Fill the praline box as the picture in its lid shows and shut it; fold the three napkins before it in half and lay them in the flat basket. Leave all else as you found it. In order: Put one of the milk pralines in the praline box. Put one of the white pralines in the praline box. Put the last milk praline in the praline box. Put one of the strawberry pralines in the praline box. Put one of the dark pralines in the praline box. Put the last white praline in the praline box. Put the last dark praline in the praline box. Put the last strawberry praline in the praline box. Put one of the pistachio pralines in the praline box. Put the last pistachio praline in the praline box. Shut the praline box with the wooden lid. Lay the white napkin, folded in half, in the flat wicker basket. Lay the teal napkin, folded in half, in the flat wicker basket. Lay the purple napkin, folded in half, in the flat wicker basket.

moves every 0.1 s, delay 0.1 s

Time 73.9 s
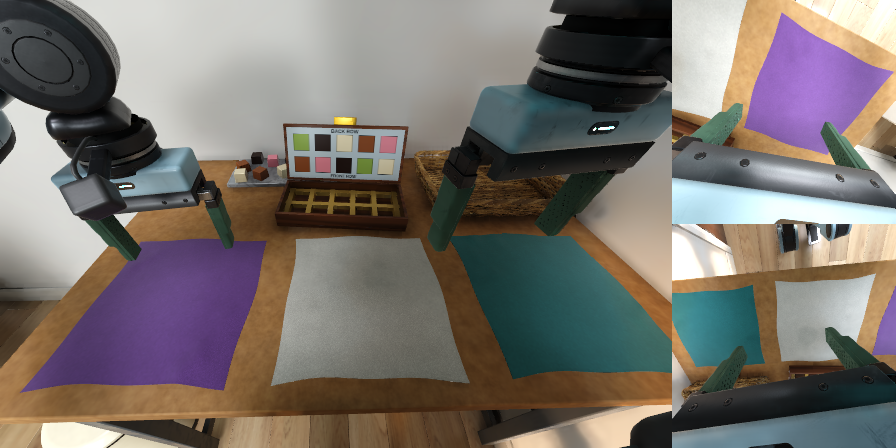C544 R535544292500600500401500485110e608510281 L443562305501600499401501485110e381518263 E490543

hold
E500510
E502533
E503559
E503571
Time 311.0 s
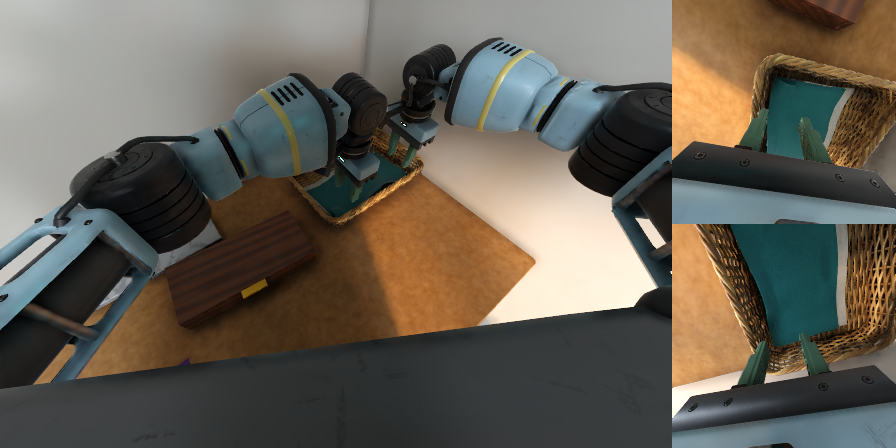C557 R539606373499600504442496581046e580543306 L501605346498600503442496581046e444550295 E493556

R498490502496500499500 L498489502497500498500
R499495501498500499500 L499495501
hold
hold
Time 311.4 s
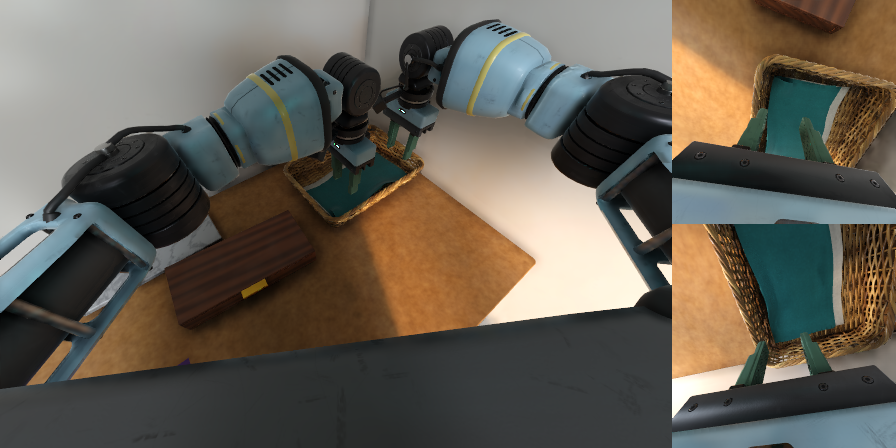C557 R538603373500600500442500582046e576542307 L501602347500600500442500581046e444549295 E493556

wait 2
B499500501
B494499508
B486499520
B476498534
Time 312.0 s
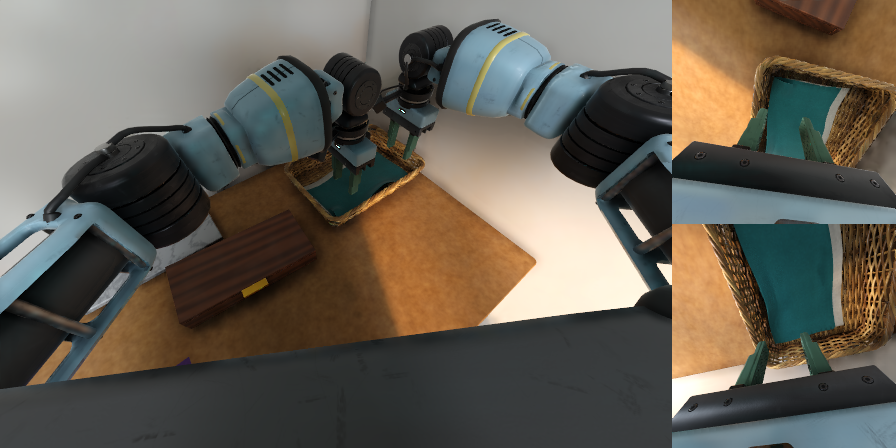C557 R538603373500600500442501582046e575541306 L501602346500600500442500581046e443549293 E493556

B466496547
B459495558
B454494565
B451493570
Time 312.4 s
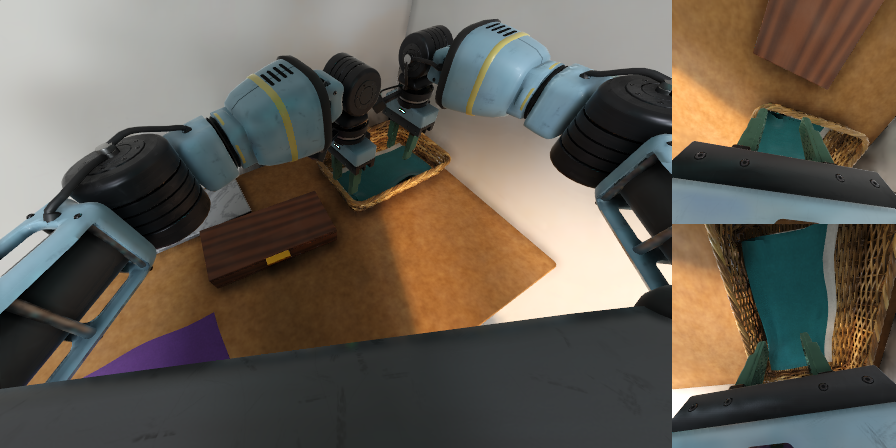C557 R538603373500600500442501582046e573542306 L501602347500600500442500581046e442549291 E493556

B451493571
B452494570
B455494565
B460495556
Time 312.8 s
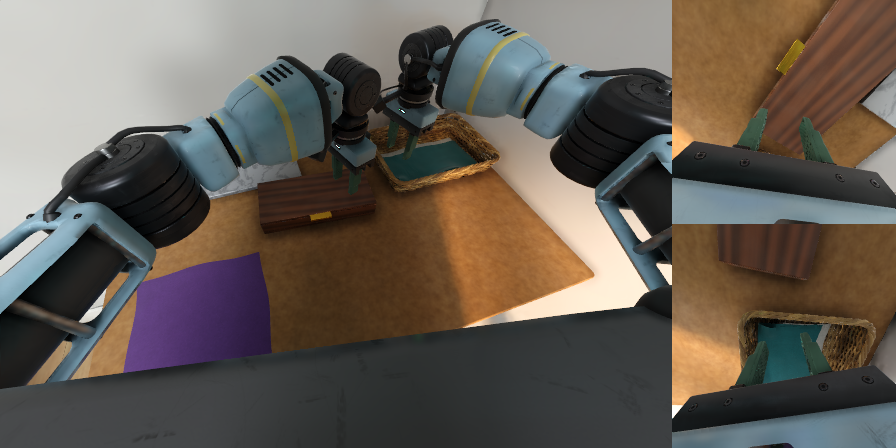C557 R538603373500600500442501582046e576542307 L501602347500600500442500581046e444549296 E493556

B467496546
B476497534
B487498521
hold
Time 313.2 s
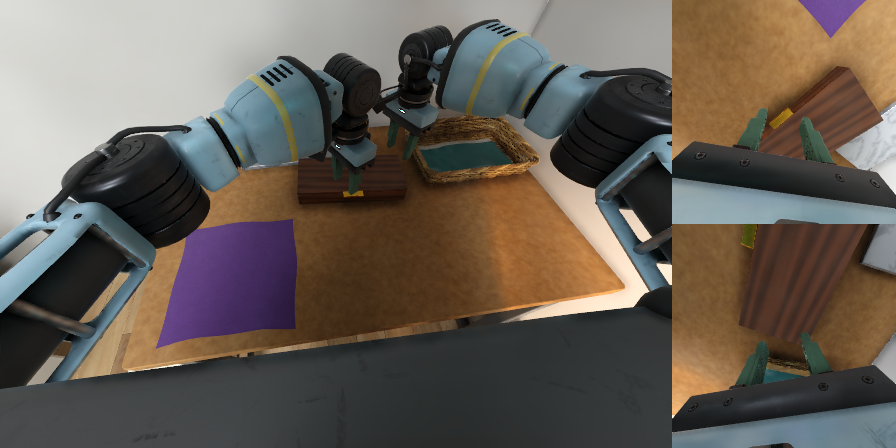C557 R538602374501600500442500582046e575542308 L501602347500600501442499581046e444549296 E493556

hold
hold
hold
hold
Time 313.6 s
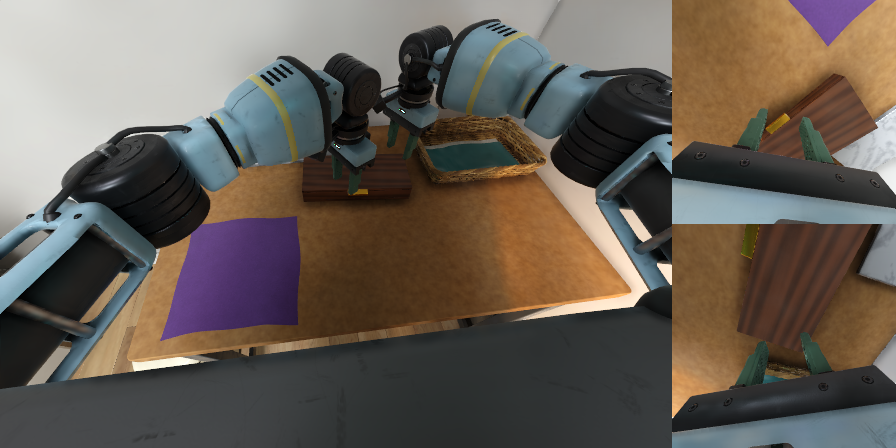C557 R538603373500600500442500582046e576541307 L501602346500600500442500581046e444549295 E493556

hold
hold
R496500496500501500500 L495500498500501500500
R490500490500502500500 L488500494500502500500
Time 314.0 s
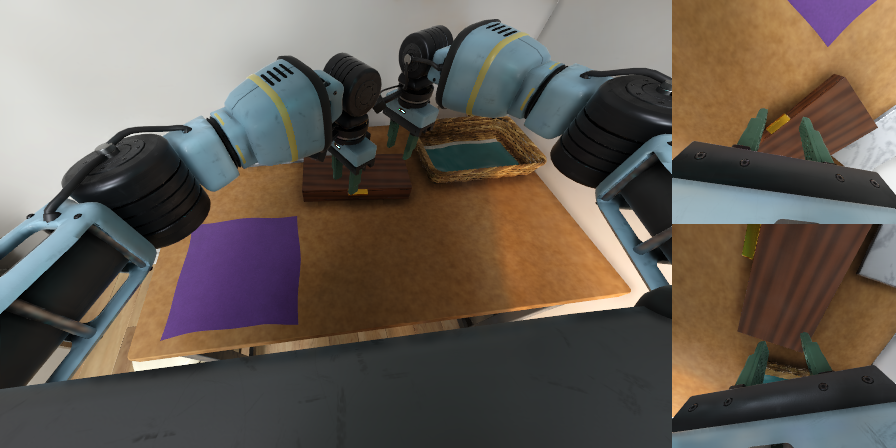C557 R538603373500600500442500582046e576542307 L501602347500600500442500581046e444549295 E493556

R482500482500504500500 L478500489500504500500
R474500475500506500500 L470500485500506500500
R470500471500507500500 L465501482500507500500
R469501470500507500500 L463501480500507500500
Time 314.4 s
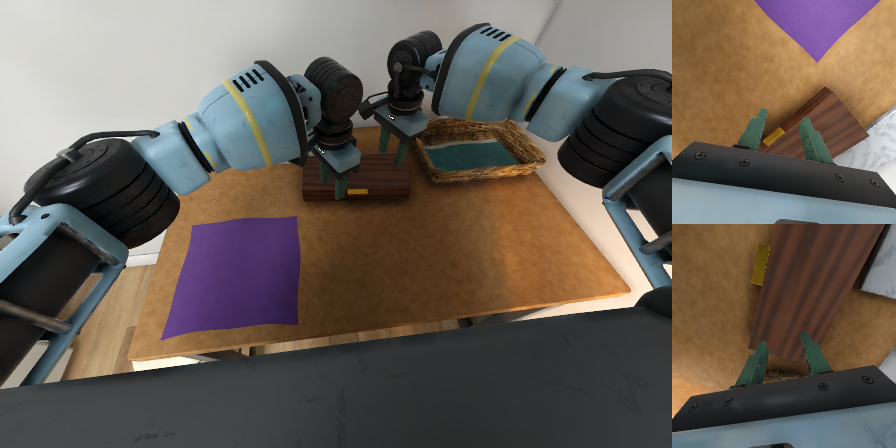C557 R529603365500600500449500586046e578541306 L490602341500600501448499586046e426552296 E493556

R469501469499507500500 L463501480499507500500e455502492
R468501469499507500500 L463501481499507500500
R468501469500507500500 L463501481500507500500
R467501468500507500500 L462501481500508500500
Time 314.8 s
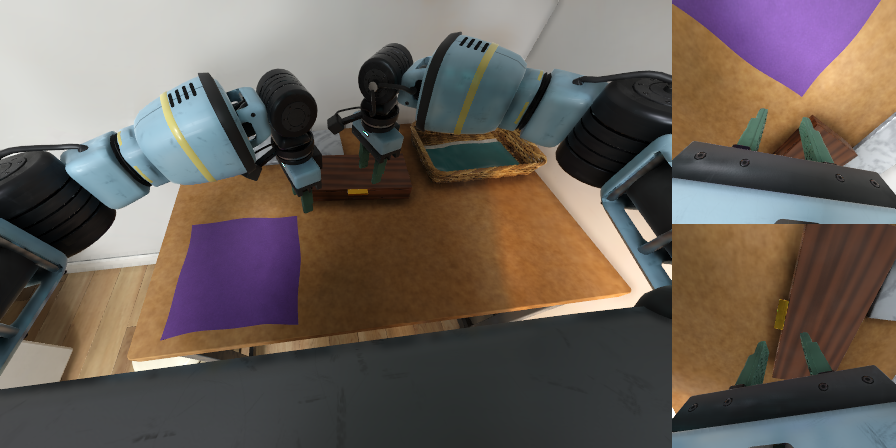C557 R514603351500600500458500591046e575541307 L473603332500600501458499591046e406553291 E493556

R468501468499508500500 L462501480499508500500
R468501469499508500500 L462501480499507500500
R468501469500507500500 L463500481499507500500e463496479
R469501469500507500500 L463500481500507500500
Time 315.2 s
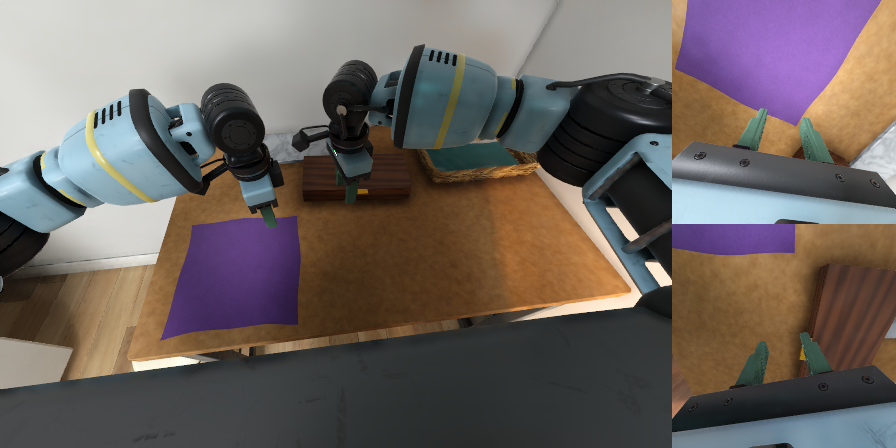C557 R499604338500600500469500595046e568542308 L456603323500600500469500595046e389553283 E493556

R469501469499507500500 L463501481500507500500
R469502470499507500500 L464503481499507501500
R471505472500507500500 L467505482499507501500
R475508475500506500500 L470508484500506500500
